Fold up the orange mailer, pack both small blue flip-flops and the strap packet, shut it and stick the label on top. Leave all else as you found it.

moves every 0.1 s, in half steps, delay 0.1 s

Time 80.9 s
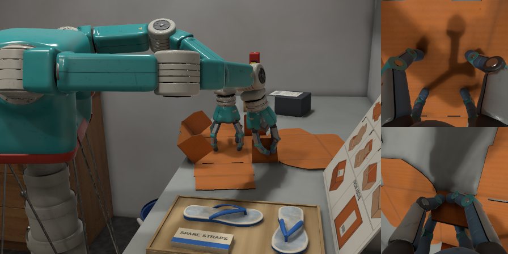C516 R549593518530595509434514574006t500490625i511500623m500510624r490500625e492529456 L524602553500600500573500569085t500550623i550500623m500451623r451500623e476521598

R480486501493500465500i497500500
R479486503495500466500t500506497i495500496m500491496r508500496
R478486504495500466500t500510495i490500492m500484492r515500492
R476488503494502471500t500513493i485500490m500480489r519500489
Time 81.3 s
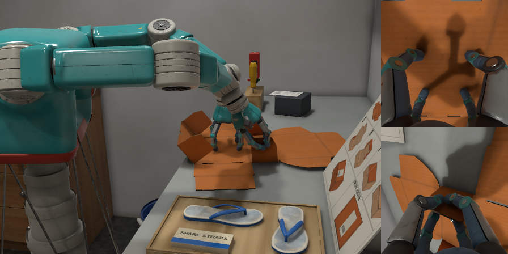C516 R546590519555584505441534573005t500491623i509500623m500510623r491500623e492524451 L524602553500600500573500569085t500550623i550500623m500451623r451500623e476521599

R473488503493502475500m500482490
R471488506492504485500
R467486508491506498500e500482521 Li492500502
R465488509492510506500t500511494m500483489r516500490 Lr493500501
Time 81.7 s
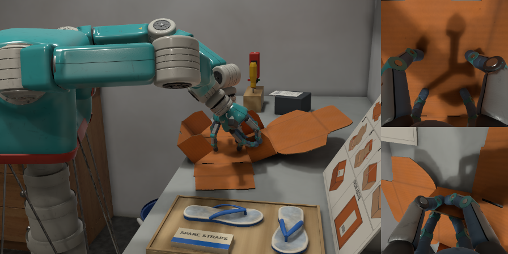C516 R540587519567574500449546573003t500492623i508500622m500508623r492500623e492523452 L524602553500600500573500569085t500550623i550500623m500451623r451500623e476521599

R464492511494512510500
R463496513495514514500
R463500513498516517500
R464504514501518520500 Li491500501
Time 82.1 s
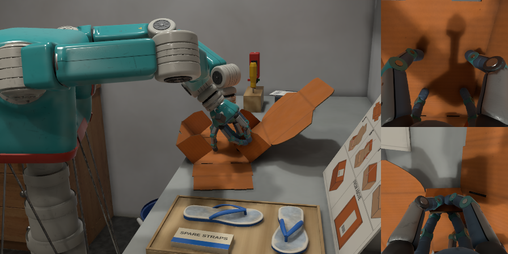C516 R533587521561578491453546575002t500492623i508500622m500508623r492500623e492521457 L524602552500600500573500568086t500550623i550500623m500450623r451500623e476521598

R466510515506520521500
R464516517509524523500
R468518515512524523500
R481516513508518515500
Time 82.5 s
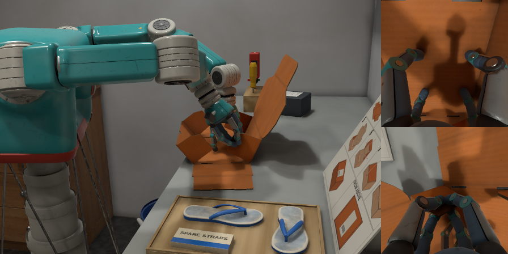C516 R527590523548586486460536584001t500492623i508500623m500507623r492500623e492523461 L524602552500600500573500568086t500550623i550500623m500450623r451500623e476521598

R494514510503514508500 L497516503i491500501
R496514510502512507500i485500490r516500491 L490492505
R498514506500510506500 L485464505
L482434506i498500500r500500499e492444525
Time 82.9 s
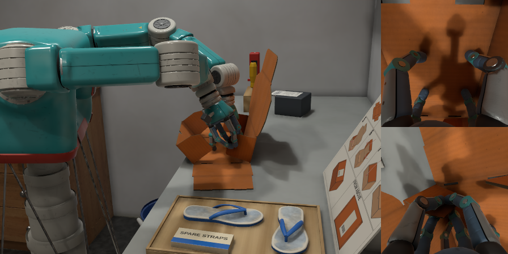C516 R525591525543589484468532589001t500493623i508500622m500508623r492500622e491525464 L523600553499600500573501568086t500550623i544500624m500450623r446500624e476520600

R497510497 L480418511i505500499r504500499
L479410518i507500499r505500499
L479412524499496502500r504500500
L481432528494486500500
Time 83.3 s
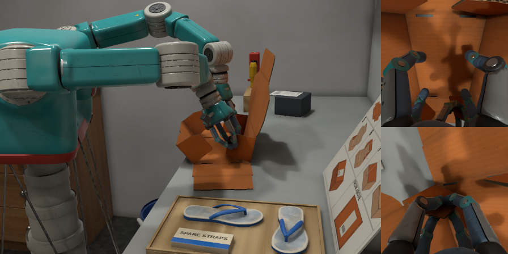C516 R525592525543589483469532589001t500493623i508500622m500508623r492500623e491526465 L519583556500600499573500569086t500550623i547500623m500450623r449500623e473508606

L485456529492480501500e482470542
L491472529489474501500e481476540
L492482527487470502500
L493490529486468504500
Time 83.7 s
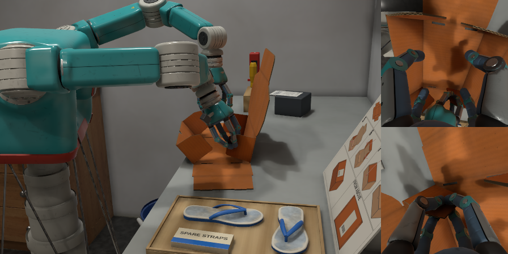C516 R525592525543589483469532589001t500493623i508500622m500508623r492500623e491526465 L516574562500600494562505578086t500550623i549500623m500450623r451500623e469500616

L493494529485466502500
L493494529486466501500
L493494529486466501500
L493494529486468501500
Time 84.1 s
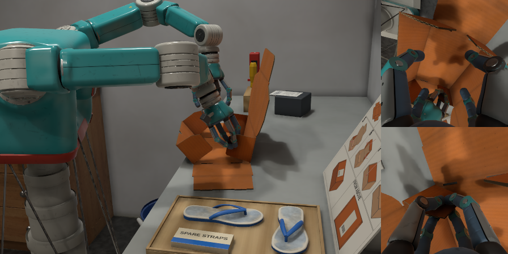C516 R525592525543589483469532589001t500493623i508500622m500508623r492500623e491526465 L515573568502599483541515590086t500550623i549500623m500450623r451500623e464499626

L493494529485466502500
L493494529485466502500e473492537
L493494529486466501500e471492536
L493494529486466501500e470496538
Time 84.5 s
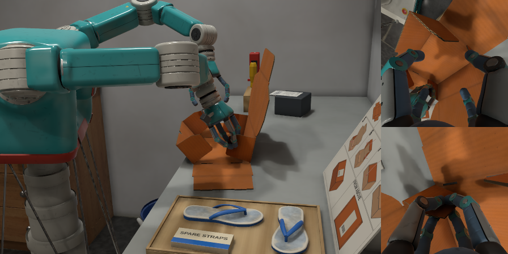C516 R525592525543589483469532589001t500493623i508500622m500508623r492500623e491526465 L513572575508596472513527595086t500550623i549500623m500450623r451500623e459499635

L493496529485466502500
Rt500510495i484501490r515501492 L493496529485466502500
L492496527486468501500
L492494527484466500500
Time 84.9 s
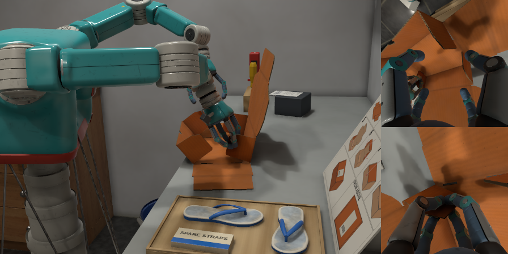C516 R525592525543589483469532589001t500493623i508500622m500508623r492500623e491526465 L512571581515592464488538592086t500550623i549500623m500450623r451500623e452499643

L492494527486466501500
L493494529486466501500
L495494524486472501500
L495498514493484502500
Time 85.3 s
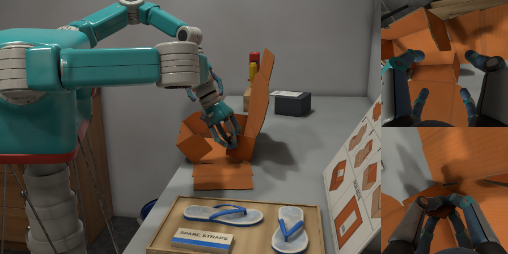C516 R525592525543589483469532589001t500493623i508500622m500508623r492500623e491526465 L511570587525588459465548581086t500550623i549500623m500450623r451500623e445498650

hold
L500496497500500500500
hold
L500498500
